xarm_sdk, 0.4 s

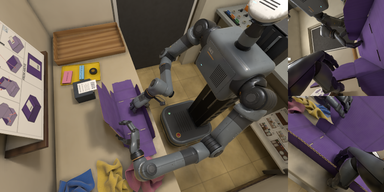R 500 -9 20, -3 -1 -100, 100 4 -3, 56, tips 17 10 124, 27 85 124, 6 81 124, -15 77 121. L 638 118 131, 63 -74 -23, 62 66 -42, 48, tips 16 -10 124, 26 -74 125, 6 -74 125, -15 -75 121. Base. Camera 617 345 857, -17 -46 -87, -96 29 4
right.set_servo_cartesian([500.2, -8.8, 19.5, -178.3, 0.6, 92.3])
right.set_gripper_position(496)
right.move_thumb(16.8, 10.4, 123.7)
right.move_index(27.0, 84.8, 124.2)
right.move_middle(5.6, 81.1, 124.2)
right.move_ring(-15.3, 76.7, 120.9)
left.set_servo_cartesian([638.0, 118.2, 130.6, -118.5, 61.6, -165.0])
left.set_gripper_position(428)
left.move_thumb(16.0, -9.5, 123.9)
left.move_index(26.0, -74.4, 124.8)
left.move_middle(5.6, -74.2, 124.6)
left.move_ring(-15.1, -74.8, 121.4)
base.move(0.0, 0.0, 0.0)

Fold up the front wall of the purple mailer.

right.set_servo_cartesian([498.4, -9.4, 11.6, -176.9, 1.0, 92.4])
right.set_gripper_position(490)
right.move_thumb(16.8, 10.5, 123.8)
right.move_index(27.3, 82.7, 125.3)
right.move_middle(5.6, 81.7, 124.4)
right.move_ring(-15.3, 76.5, 120.9)
left.set_servo_cartesian([599.5, 116.7, 125.0, -130.0, 76.3, -183.0])
left.set_gripper_position(253)
left.move_thumb(17.3, -13.8, 124.1)
left.move_index(25.9, -71.9, 124.8)
left.move_middle(5.6, -72.3, 124.5)
left.move_ring(-14.9, -70.4, 121.3)
